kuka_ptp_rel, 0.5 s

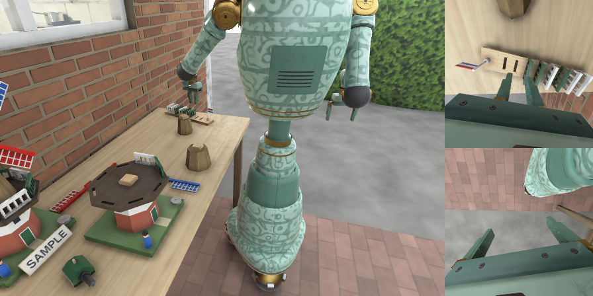R joints -37 -3 20 134 150 118 123, 133 -320 887, -1 0 -100, 0 100 0, 110. L joints 15 37 -9 75 71 -103 1, 404 451 864, 0 -1 -100, 49 87 -1, 28. Torso joints 476. Base. Camera -1034 208 1402, 86 4 -51, 4 -100 -1

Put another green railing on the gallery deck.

R: PTP_REL {A1 -0.05, A2 -0.04, A3 0.00, A4 0.04, A5 0.01, A6 -0.06, A7 0.01}
L: PTP_REL {A1 6.05, A2 -2.23, A3 -1.99, A4 -13.12, A5 -4.62, A6 7.59, A7 -9.19}
